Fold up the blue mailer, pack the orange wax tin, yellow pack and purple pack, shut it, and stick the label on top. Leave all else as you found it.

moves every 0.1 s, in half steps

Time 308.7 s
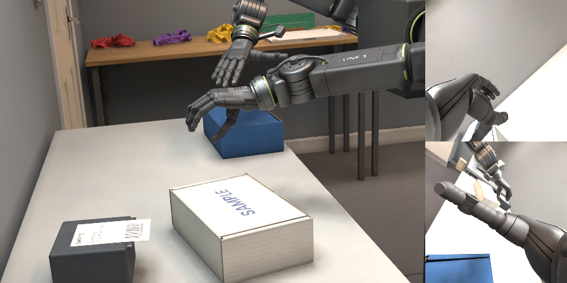C518 R508583596495599487464486408081t603501527i522621581m504629586r485622582l468604571e531522699 L486586524443582498582557504035t513484605i517437606m503436605r490436602l477434592e601552503

B524569503
B524567502
B522563502
B521559502
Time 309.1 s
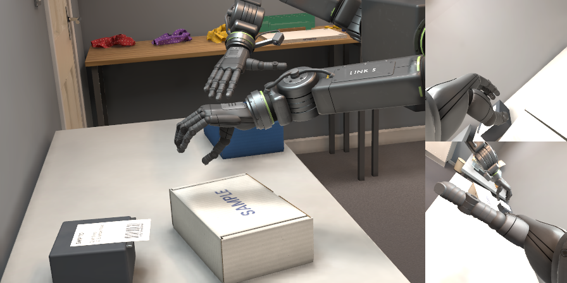C518 R504583567495599487464486408081t603501527i522621581m504629586r485622582l468604571e527522669 L483586494443582498582557504035t513484605i517437606m503436605r490436602l477434592e598552474

B519554503
B518550502
B515544502
B513537501
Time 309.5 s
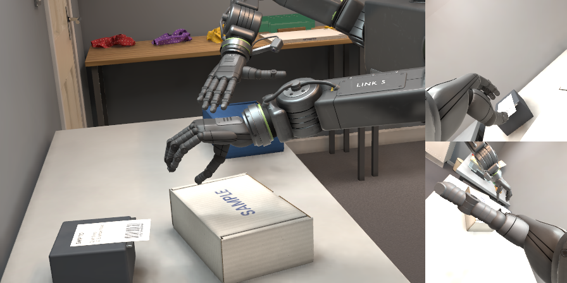C518 R501583545495599487465486407081t603501527i522621581m504629586r485622582l468604571e523522646 L481586472443582497582557505035t513484605i517437606m503436605r490436602l477434592e595552451

B511530501
B508523501
B505516501
B503508501
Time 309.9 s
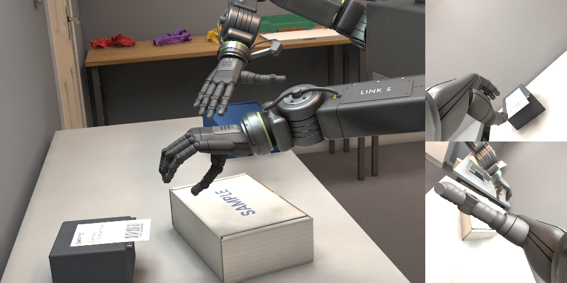C518 R500583536495599487465486407081t603501527i522621581m504629586r485622582l468604571e522522636 L480586463443582497582557505035t513484605i517437606m503436605r490436602l477434592e595552440

hold
hold
hold
hold
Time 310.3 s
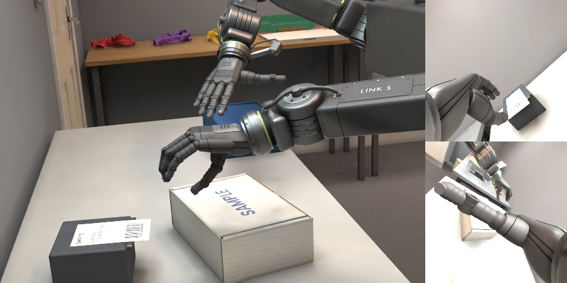C518 R500583536495599487465486407081t603501527i522621581m504629586r485622582l468604571e522522635 L480586463443582497582557505035t513484605i517437606m503436605r490436602l477434592e594552440

hold
hold
hold
hold
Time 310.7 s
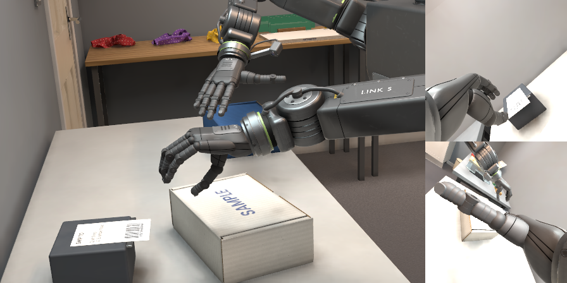C518 R500583535495599487465486407081t603501527i522621581m504629586r485622582l468604571e521522634 L480586463443582497582557505035t513484605i517437606m503436605r490436602l477434592e595552440

L476532505500500502500
L454564506500500504500
L444582505500500506500
L452576504498500508500
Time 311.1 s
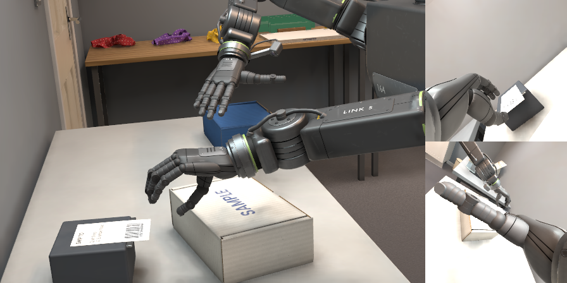C518 R500583535495599487465486407081t603501527i522621581m504629586r485622582l468604571e521522634 L473595463441581497581559505035t513484605i517437606m503436605r490436602l477434592e588556441

L468560502497500510500
L478546503
L482532501500500506500
L478520501
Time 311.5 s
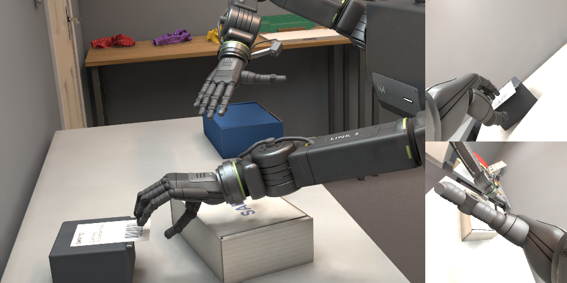C518 R500583535495599487465486407081t603501527i522621581m504629586r485622582l468604571e522522634 L468603463438578496578562504035t513484605i517437606m503436605r490436602l477434592e584564443

L474510501
L474502501500498502500
L482498501
L492498502
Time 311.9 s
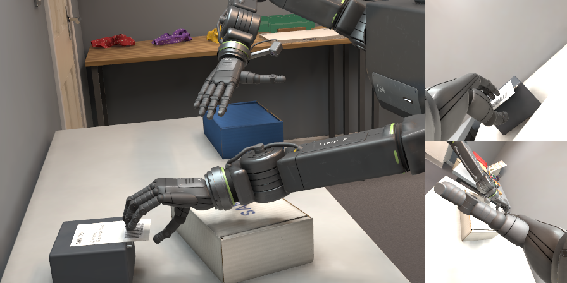C518 R500583536495599487465486407081t603501527i522621581m504629586r485622582l468604571e521522634 L464604462437578496578563505035t513484605i517437606m503436605r490436602l477434592e580566445

hold
hold
Lt500497500i500504500m500503500r500503500l500502500
Lt500495500i500506500m500505500r500505500l500504500
Lm500505500
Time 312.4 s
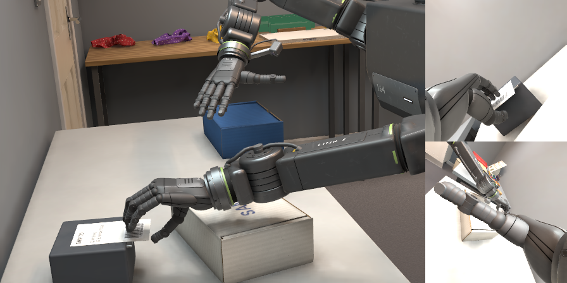C518 R500583535495599487465486407081t603501527i522621581m504629586r485622582l468604571e521522634 L464604463437578496578563505029t513482605i517441606m503440605r490439602l477437592e580566445

Lt500495500i500506500m500505500r500505500l500504500
Lt500496500i500506500m500505500r500505500l500504500
Lt500496500i500506500m500505500r500505500l500504500
Lt500496500i500506500m500505500r500505500l500505500
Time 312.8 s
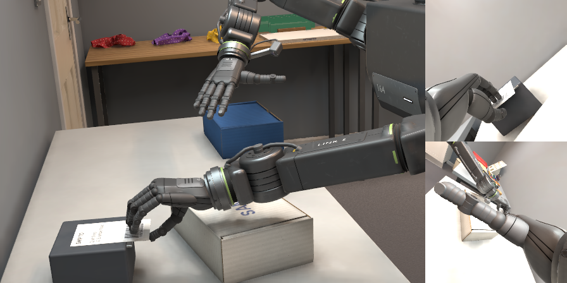C518 R500583535495599487465486407081t603501527i522621581m504629586r485622582l468604571e521522634 L464604463437578496578563505018t513477605i517447606m503445605r490445602l477441592e580566445

Lt500496500i500506500m500505500r500505500l500505500
Lt500495500i500506500m500505500r500505500l500505500
Lt500495500i500502500m500505500r500505500l500505500
Lt500495500i500501499m500500499r500505500l500505500
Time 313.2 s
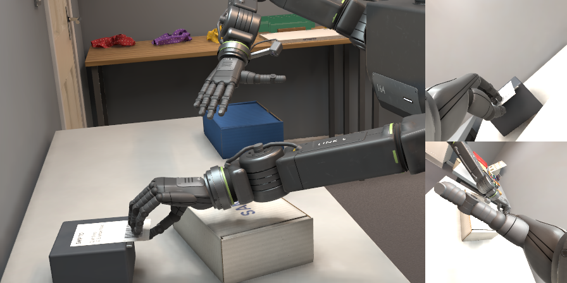C518 R500583536495599487465486407081t603501527i522621581m504629586r485622582l468604571e521522634 L464604463437578496577563505011t513473605i517451606m503449606r490451602l477447592e580566445

Lt500494500m500500499r500505500l500505500
L500500502t500497499i500503499m500502499r500506500l500506500
Lt500494498i500506499m500503500l500506500
Lt501491497i500507499m500504500r500502499
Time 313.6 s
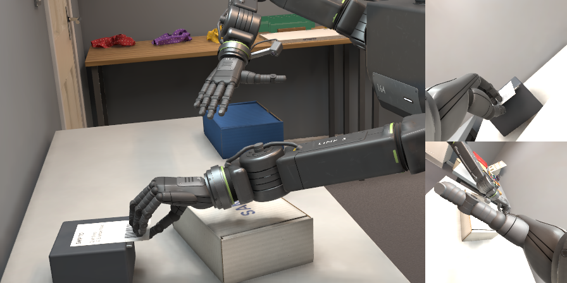C518 R500583536495599487465486407081t603501527i522621581m504629586r485622582l468604571e521522634 L464604463437578496577563505008t513472605i517453606m503451605r490455603l477454592e580566445

Lr500502499
Li500505498m500502499r500502499
hold
hold
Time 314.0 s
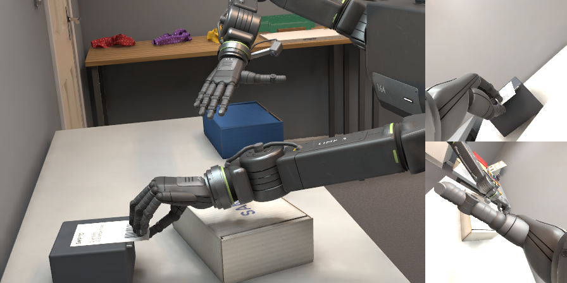C518 R500583536495599487465486407081t603501527i522621581m504629586r485622582l468604571e521522634 L464604463437577496577563505007t513472605i518453606m503451605r489456602l477456592e580566445

L500490502
L500474502t501490497e494476500
L498454502t501489496i499506498m500503499l500501500
L498434502t501490496i499506498r500502499
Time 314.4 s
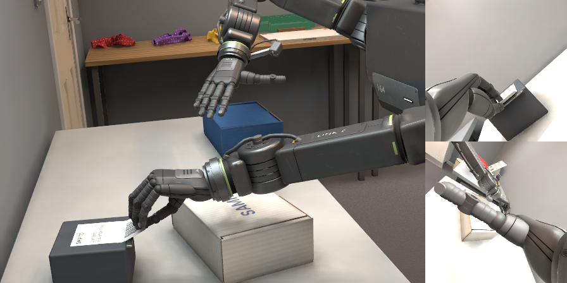C518 R500583535495599487465486407081t603501527i522621581m504629586r485622582l468604571e521522634 L464599463437578496577563505000t513466603i517455605m503453604r489456602l477456592e580563445

L514408503t501493498i499507498
L534384504i500507497
L558372505t501496499m500502500
L568378507t501495498i500507497m501503499l500501500e561436483
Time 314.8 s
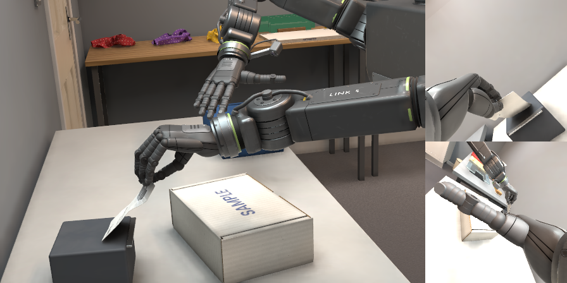C518 R500583536495599487465486407081t603501527i522621581m504629586r485622582l468604571e521522634 L469581463437578496577563505000t513465603i518456604m503453605r489458601l477457592e584553443

L556414507
Li499506498
L512484503
hold
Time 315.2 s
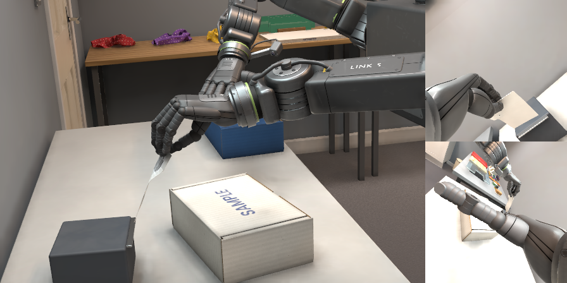C518 R500583535495599487465486407081t603501527i522621581m504629586r485622582l468604571e521522634 L475573463437578496578563505000t513465603i517457605m504454604r489458601l477458592e591548441

hold
hold
hold
hold
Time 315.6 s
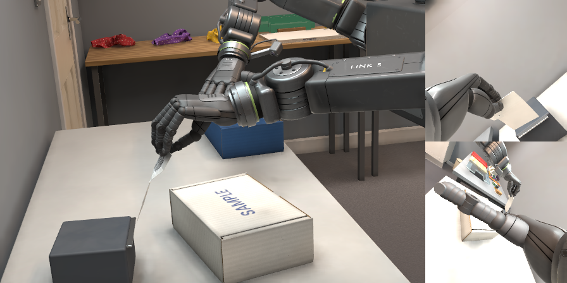C518 R500583535495599487465486407081t603501527i522621581m504629586r485622582l468604571e521522634 L475573463437578496578563505000t513465603i517457605m504454604r489458601l477458592e591548441

L502496502
hold
hold
Lm500503498
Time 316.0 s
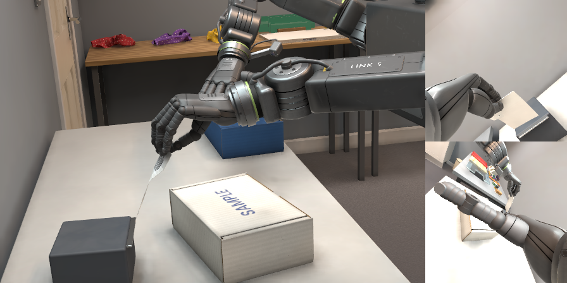C518 R500583535495599487465486407081t603501527i522621581m504629586r485622582l468604571e521522634 L475573463437578496578563505000t513465603i517457605m504454604r489458601l477458592e591548441

hold
hold
B498497500
B491487499
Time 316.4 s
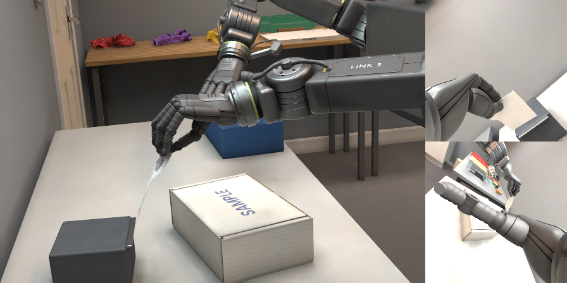C518 R500583536495599487465486407081t603501527i522621581m504629586r485622582l468604571e522522635 L475573463437578496578563505000t513465603i517457605m504455604r489458601l477458592e591548441

L502496506 B482474498
B474462498
B469455497
B468453497
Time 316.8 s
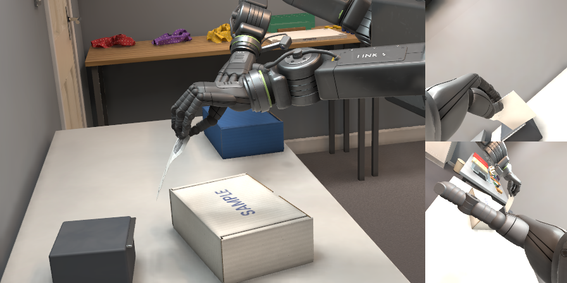C518 R507583552495599487464486408081t603501527i522621581m504629586r485622582l468604571e529522652 L481572480437578496578563504000t513465603i517457605m504455604r489458601l477458592e597547457

B470457497
B476465498
B484477499
hold
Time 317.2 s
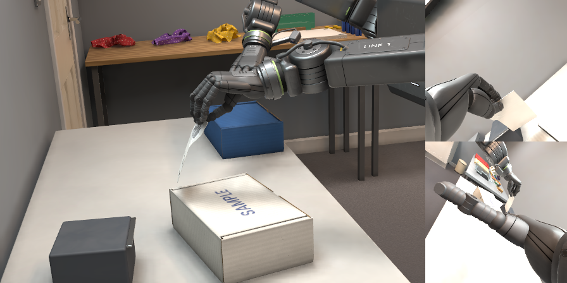C518 R514583571495599486464485408081t603501527i522621581m504629586r485622582l468604571e536522668 L487572499437578496578563504000t513465603i517457605m504455604r489458601l477458592e603548474

Lt500495499m500503499
hold
hold
hold
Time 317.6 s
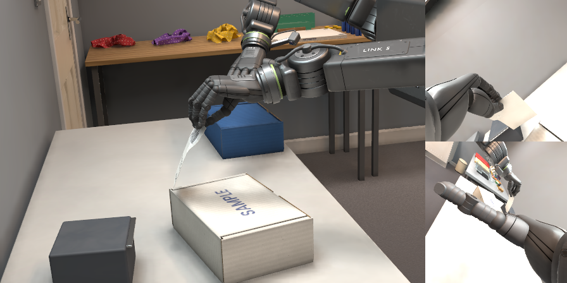C518 R513583569495599487464486408081t603501527i522621581m504629586r485622582l468604571e536522668 L487573497437578497578563504000t513466604i517457605m504455604r489458601l477458592e603548474

hold
hold
hold
hold
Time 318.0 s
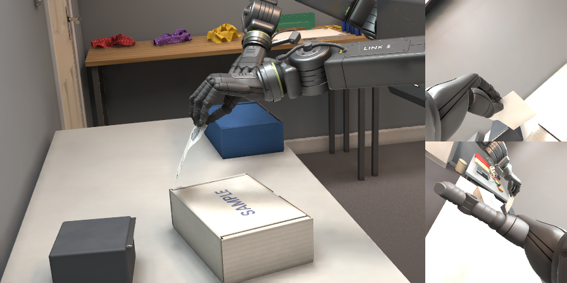C518 R513583570495599487464486408081t603501527i522621581m504629586r485622582l468604571e536522668 L487573498437578497578563504000t513466604i517457605m504455604r489458601l477458592e603548474

hold
hold
R500506548498496500500 L512496549501516490500
R497514592494492502500 L519496593501532480500
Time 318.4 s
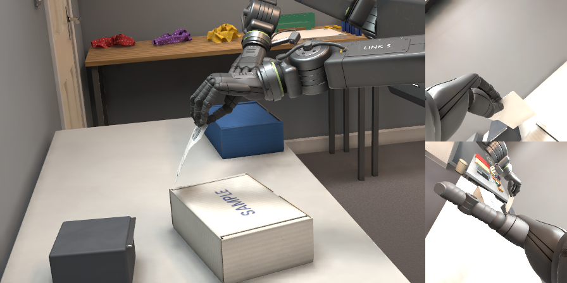C518 R513583571495599487464486408081t603501527i522621581m504629586r485622582l468604571e536523670 L487573499438578498578562503000t513466604i517457605m504455604r489458601l477458592e603547474

R495522630492488502500 L525494631501544472500
R495524642492486502500e541564636 L528492648500548470500e465426526
R495524642494486502500e551570631 L529492646497548472500e460430532
R495524640494486502500e562576623 L531494644495550474500e456440534
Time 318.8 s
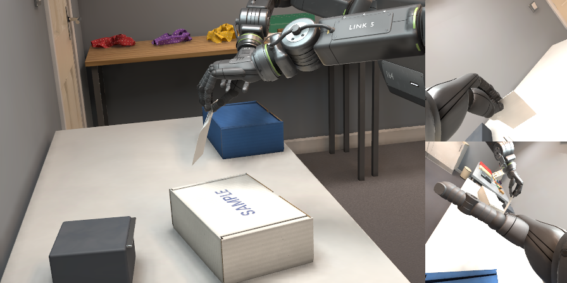C518 R512587595495598481472480406081t603501527i522621581m504629586r485622582l468604571e542532692 L492572525455588513586547479000t513466604i517457605m504455604r489458601l477458592e599537477

R495526640494486502500e570582614 L531496644495550478500e450452537
R495526640494486500500e579578602 L531496646495550482500e444460539
R495526640494486500500e582572588 L531496646497550488500e442470541
R495524640494486500500e582562574 L531496646498550492500e440482539
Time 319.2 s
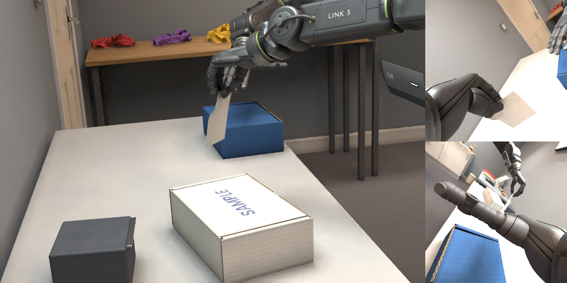C518 R511591618496597477480476405081t603501527i522621581m504629586r485622582l468604571e555545710 L497572549468593521580538454000t513466604i517457605m504455604r489458601l477458592e590530483

R495524640492486502500e581552562 L533498646500550498500e438496539
R495524640494486502500 L533498644502548502500e436508539
R495524640494486502500 L533498644506548506500t501494498l500501500e434522539
R495522640494486502500 L533498644512548509500e432534539
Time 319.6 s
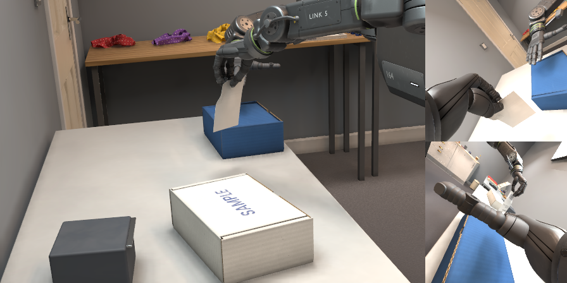C518 R509596641497596472487472405081t603501527i522621581m504629586r485622582l468604571e568553720 L502572573475592529564539434000t513466604i517457605m504455604r489458601l477458592e580530490

R493522640492486502500 L533500642515550513500e430550538
R493524640492486500500 L533500642519550515500
R493524640494486500500 L533500640525548515500
R491524630494486500500 L533500640529548516500
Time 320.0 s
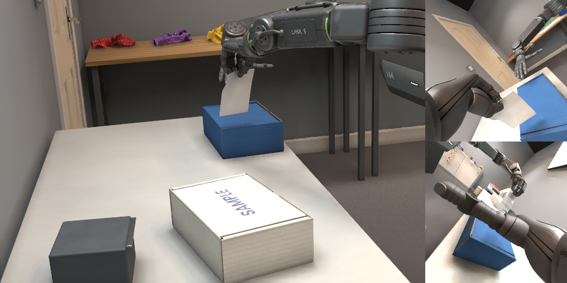C518 R508599661498595468494468406081t603501527i522621581m504629586r485622582l468604571e576556723 L507572594478588543543548424000t513466604i517457605m504455604r489458601l477458592e569538497

R481528587496488502500 L533500640533548516500
R470530537 L525504635537546516500
R474524503 L496522622539534514500e447668595
R484512493500498500500 L467540602539520512500e465666604
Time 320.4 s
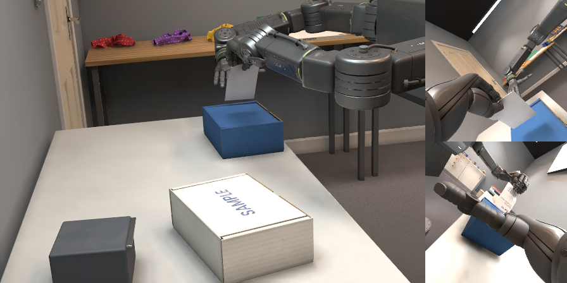C518 R504604671499594465499465406081t603501527i522621581m504629586r485622582l468604571e573557722 L511572618485576563518565426000t513466604i517457605m504455604r489458601l477459592e557562509

L465540566530508508500
hold
L493510510
hold
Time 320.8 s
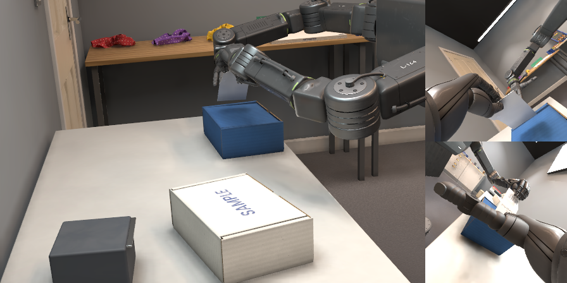C518 R503604671500594465499465406081t603501527i522621581m504629586r485622582l468604571e572557721 L506577627485567573513574434000t513466604i517457605m504455604r489458601l477459592e555577519

hold
hold
L502498498
hold
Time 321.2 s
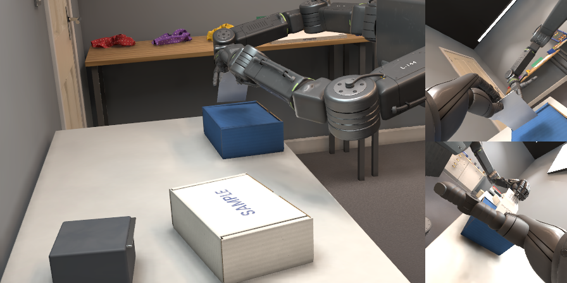C518 R503604671500594465499465406081t603501527i522621581m504629586r485622582l468604571e572557721 L506577627485567573514574434000t513466604i517457605m504455604r489458601l477459592e555577519

hold
hold
L504512502
R502498498 L506526504
L510536503
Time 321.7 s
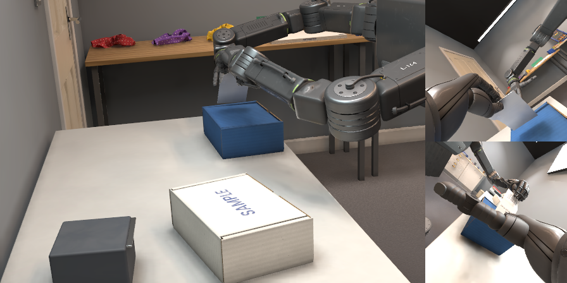C518 R503604671500594465499465406081t603501527i522621581m504629586r485622582l468604571e572557721 L506579627485567573514574434000t513466604i517457605m504455604r489458601l477459592e555578519

L510538497500498500500
L511534487498498500500
L509532476496500500500
L510530470494500500500
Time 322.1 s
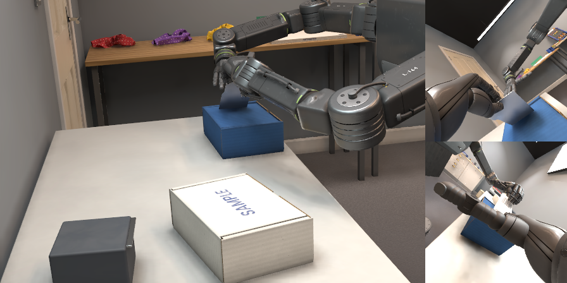C518 R503604671500594465499465406081t603501527i522621581m504629586r485622582l468604571e572557721 L507585626484568572514574434000t513466604i517457605m504455604r489458601l477459592e557582518

L508530466494500498500
L508530470492500498500
L507532472492500498500
L509534476490500497500
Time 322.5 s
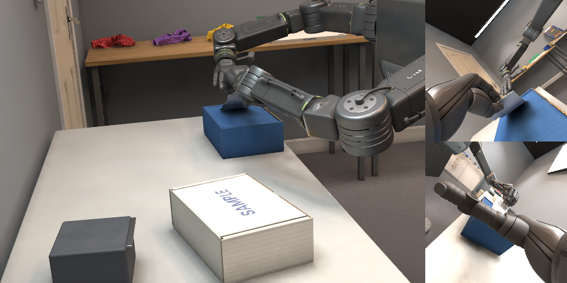C518 R503604671500594465499465406081t603501527i522621581m504629586r485622582l468604571e572557721 L508590621485571569515571431000t513466604i517457605m504455604r489458601l477459592e560583514

R505500490 L507536478488500497500
R516516453 L507538482488500497500e503492490
R526534417 L505536486488500497500
R526540421 L505526490
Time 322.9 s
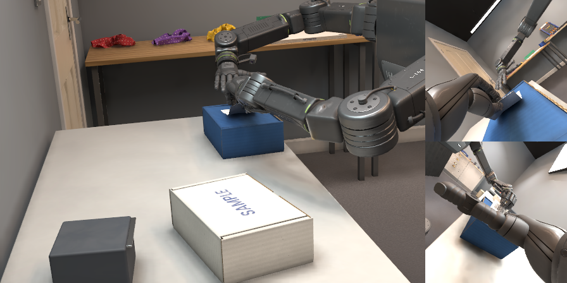C518 R505607665500594465499465406081t603501527i522621581m504629586r485622582l468604571e571557721 L509597618486575565516566427000t513466604i517457605m504455604r489458601l477459592e561583512

R519534451500498500500 L502514492494500500500
R509526480
R504524494 L502500500
R502522498
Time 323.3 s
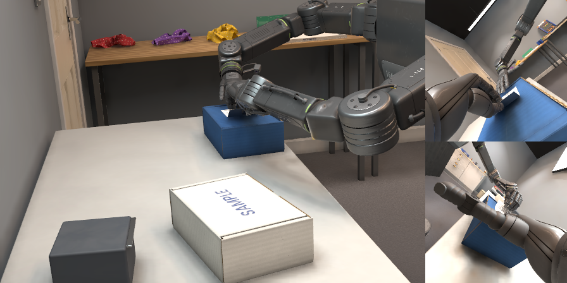C518 R507612659500594465500465406081t603501527i522621581m504629586r485622582l468604571e570558721 L509599617486577563516564425000t513466604i517457605m504456604r489457602l477459592e560582512

R500522498
R502522498
R502520500
R502514500
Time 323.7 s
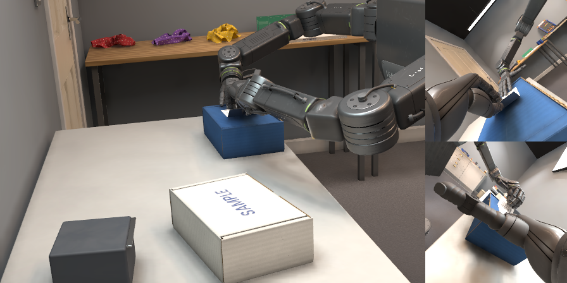C518 R507616659500594465500465406081t603501527i522622580m504630584r485623581l468604571e569559720 L509599617486577563516564425000t513466604i517457605m504456604r489457602l477459592e560582512

Ri501501498m500498503r500498502
Ri502503495m500495506r500496504 Lr501502499
Ri502504493m501492509r501494506
Rm501493508r501492508
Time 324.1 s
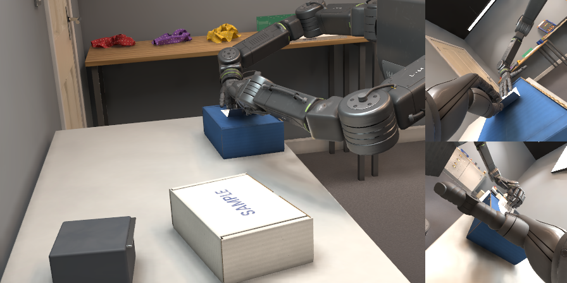C518 R507616659500593464500464407081t603501527i523623578m504631583r485623580l468604571e569559720 L509599617486577563516564425000t512466604i517457605m504456604r490457602l477459592e560582512

Ri501503495m501493508r501491510 Lt502493498i500504499
Ri499500500m500492508r501491510
Ri499498502r500492509 Lt501495498i500503499m500501499
Ri499498502r500491510 Lt500498499i500501499m500501500r500501500
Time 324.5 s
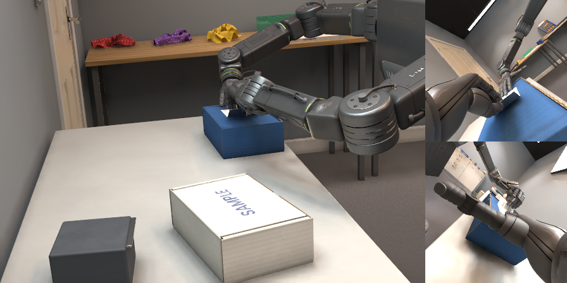C518 R507616659499593463500463407081t603501527i523623578m504630584r485622582l468604571e569559720 L509599617486577563516564425000t513466604i517457605m504456604r490457602l477459592e560582512

Ri500499501m500491509 Lt500501500i500499500m500499500r500499500l500499500
Ri500501498m500490510r500491508 Lt500501500m500498500r500498500l500498500
Ri500505494m500490511r500498502 Lt500502500i500498500m500497500r500497500l500497500
Rm500490511r499504494 Lt500503500i500497500m500497500r500497500l500497500
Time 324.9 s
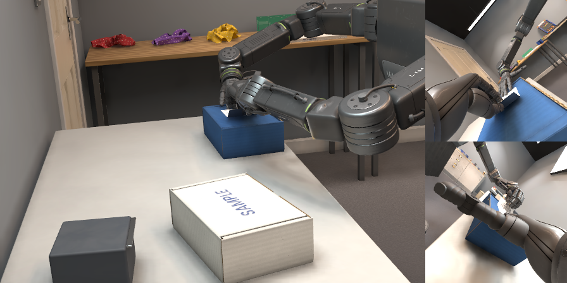C518 R507616659499593463501463407081t603501527i523621581m504629586r485621583l468604571e569559720 L509599617486577563516564425000t512468604i517456605m504454603r490455602l477457592e560582512

Rm500490510r499505493 Lt501507500i500492500m500494501r500492500l499493500
Ri500500499m500491509r499505493 Lt501513500i500487500m500489501r500490500l500483500
Ri500498502m500495506r500505493 Lt501514500r500491500l499489500
Rm500495505r500505493 Lt501513500m500493501r500492501l500490500
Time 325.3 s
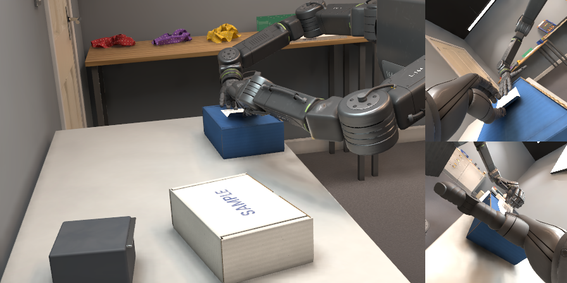C518 R507616659500593463500463407081t603501527i522622579m504631583r484625578l468604571e569559720 L509599617487577563516564425021t512478604i517445605m504445604r490446602l477444592e560582512

Ri500501499m500496505r500501499 Lt501509500l500495500
Ri501504495m500500501r500497504 Li500498501m500498501
Ri501504494m500503496r500495506
Ri501504494m500504493r501496505
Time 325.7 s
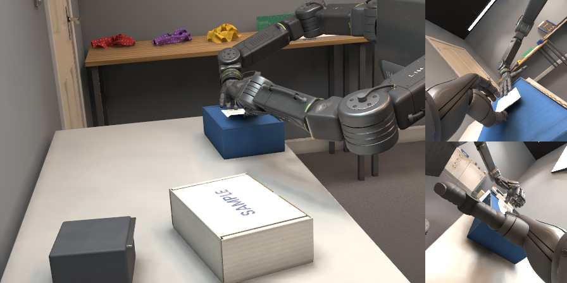C518 R507617659500593464500464407081t603501527i523624577m504632581r485625578l468605570e569559720 L509599617486577563516564425030t513484604i517441606m504441606r490441603l477439592e560582512

Ri500499501m499505493r501496505l498502497 Lt500502501
Ri500497504m499503495r501493509l496503495
Ri499495507m500498503r501489512l495503495 L502498498t500500501
Rm500493509r501487514l499500499 L502494494
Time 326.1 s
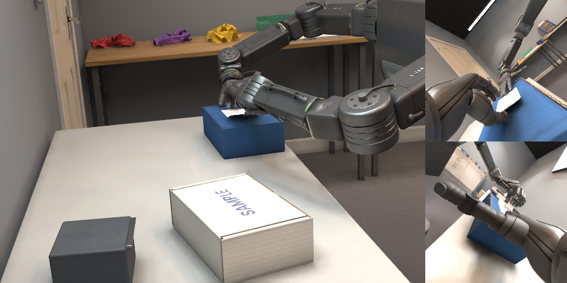C518 R507617659500593464500464407081t603501527i523623578m503636576r485624579l464607566e569559720 L509599617486577563516564425031t513484605i517441606m504441606r490441603l477439592e560582512

Ri499494507r501488512l503498503 L505488486t499499500
Rl504498504 L507486472498500500500t499498500
R502506500i499495505m500496505r501491509 L510490460494500500500t499496500
Ri499495505m501495507 L510496452490500497500
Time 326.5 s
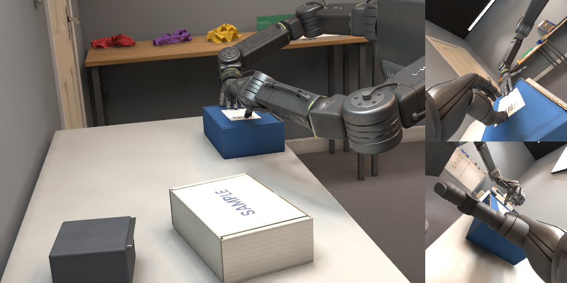C518 R507616659499593464501464407081t603501527i523621581m503630583r485622582l467604571e569559720 L510597614486577562516564425030t513483605i517441606m504441606r490441603l477439592e562580509

Rm501494508r501492507l501500500 L510500452488500497500
Rm501492509r501493506l500499501 L508504464t500499500
Rl500499501 L505508480
Rm501497503r502494506 L502512492
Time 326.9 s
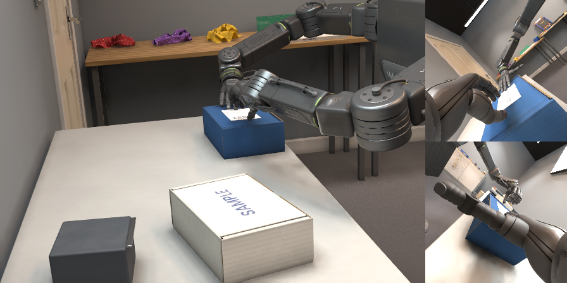C518 R507616658499593463501463407081t603501527i522620582m504629585r485621582l468604571e569559720 L511598607487581558517559421027t512480605i517441606m504441606r490441603l477439592e564578504

Ri500497504m501499500r502495506 L502514500
Rm501501498r502496506 L502514502
Ri500497504m501499500r501495506 L502514502
Rm500497504 L502510500
